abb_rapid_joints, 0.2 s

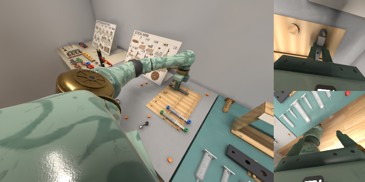R joints 127 58 -76 134 -106 131 -146, 346 -222 254, 0 0 -100, 0 -100 0, 110. L joints 74 48 -52 75 109 -117 -12, 601 377 17, 2 -6 -100, 94 34 0, 19. Torso joints 203. Base. Head 66 46. Camera 161 74 456, 28 64 -72, 91 -41 0
T_ROB_R: MoveAbsJ [126.6,58.1,-75.6,134.4,-105.5,131.4,-145.9], vmax, fine, tool0;
T_ROB_R: g_MoveTo 110.0;
T_ROB_L: MoveAbsJ [73.8,47.7,-51.8,74.9,108.8,-117.1,-11.5], vmax, fine, tool0;
T_ROB_L: g_MoveTo 18.7;
Set_torso [202.5];
Set_base [0.0,0.0,0.0];
Set_head [66.0,45.8];

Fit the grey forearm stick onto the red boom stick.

T_ROB_L: MoveAbsJ [74.8,47.9,-52.0,75.4,110.0,-118.3,-10.4], vmax, fine, tool0;
T_ROB_L: g_MoveTo 0.0;
Set_base [-0.1,0.2,0.0];
